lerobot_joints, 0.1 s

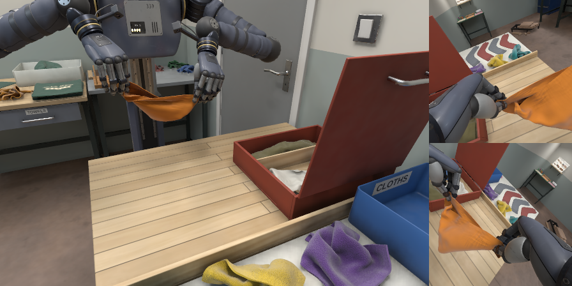R joints 55 52 -50 131 58 -80 45, 458 -137 1114, -3 10 -99, 92 40 2, 0, tips 16 43 124, 23 51 126, 5 49 126, -13 47 122, -28 49 109. L joints 52 42 -63 131 35 -81 83, 461 66 1064, 1 -34 -94, -100 -1 -1, 0, tips 16 -45 124, 22 -53 126, 4 -46 125, -12 -47 121, -28 -49 109. Torso joints 808. Base. Camera 1165 -195 1304, -81 37 -46, 41 91 1
{"right_j1.pos": 54.8, "right_j2.pos": 52.3, "right_j3.pos": -50.1, "right_j4.pos": 130.6, "right_j5.pos": 57.9, "right_j6.pos": -80.1, "right_j7.pos": 45.1, "right_grip.pos": 0, "right_thumb_x.pos": 15.8, "right_thumb_y.pos": 42.7, "right_thumb_z.pos": 123.6, "right_index_x.pos": 22.6, "right_index_y.pos": 51.3, "right_index_z.pos": 126.0, "right_middle_x.pos": 4.9, "right_middle_y.pos": 48.5, "right_middle_z.pos": 126.5, "right_ring_x.pos": -12.9, "right_ring_y.pos": 47.4, "right_ring_z.pos": 121.5, "right_little_x.pos": -27.9, "right_little_y.pos": 49.2, "right_little_z.pos": 109.5, "left_j1.pos": 51.8, "left_j2.pos": 42.4, "left_j3.pos": -62.6, "left_j4.pos": 130.8, "left_j5.pos": 35.2, "left_j6.pos": -81.5, "left_j7.pos": 83.0, "left_grip.pos": 0, "left_thumb_x.pos": 16.3, "left_thumb_y.pos": -44.8, "left_thumb_z.pos": 123.7, "left_index_x.pos": 22.4, "left_index_y.pos": -52.7, "left_index_z.pos": 126.4, "left_middle_x.pos": 3.7, "left_middle_y.pos": -45.6, "left_middle_z.pos": 124.8, "left_ring_x.pos": -12.3, "left_ring_y.pos": -47.3, "left_ring_z.pos": 121.4, "left_little_x.pos": -27.9, "left_little_y.pos": -49.2, "left_little_z.pos": 109.4, "t1.pos": 808.4, "forward.pos": 0.0, "left.pos": 0.0, "turn_left.pos": 0.0}

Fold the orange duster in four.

{"right_j1.pos": 54.0, "right_j2.pos": 51.2, "right_j3.pos": -51.0, "right_j4.pos": 131.6, "right_j5.pos": 53.3, "right_j6.pos": -82.6, "right_j7.pos": 51.3, "right_grip.pos": 0, "right_thumb_x.pos": 19.5, "right_thumb_y.pos": 75.9, "right_thumb_z.pos": 105.1, "right_index_x.pos": 18.4, "right_index_y.pos": 29.9, "right_index_z.pos": 115.7, "right_middle_x.pos": 5.1, "right_middle_y.pos": 37.3, "right_middle_z.pos": 120.1, "right_ring_x.pos": -12.9, "right_ring_y.pos": 48.0, "right_ring_z.pos": 121.5, "right_little_x.pos": -27.8, "right_little_y.pos": 49.4, "right_little_z.pos": 109.4, "left_j1.pos": 56.1, "left_j2.pos": 39.8, "left_j3.pos": -63.6, "left_j4.pos": 130.9, "left_j5.pos": 36.9, "left_j6.pos": -89.3, "left_j7.pos": 81.6, "left_grip.pos": 0, "left_thumb_x.pos": 19.5, "left_thumb_y.pos": -78.3, "left_thumb_z.pos": 104.3, "left_index_x.pos": 19.1, "left_index_y.pos": -28.5, "left_index_z.pos": 115.0, "left_middle_x.pos": 5.2, "left_middle_y.pos": -36.6, "left_middle_z.pos": 119.5, "left_ring_x.pos": -12.3, "left_ring_y.pos": -47.3, "left_ring_z.pos": 121.5, "left_little_x.pos": -27.8, "left_little_y.pos": -49.7, "left_little_z.pos": 109.4, "t1.pos": 808.4, "forward.pos": 0.2, "left.pos": 0.0, "turn_left.pos": 0.0}
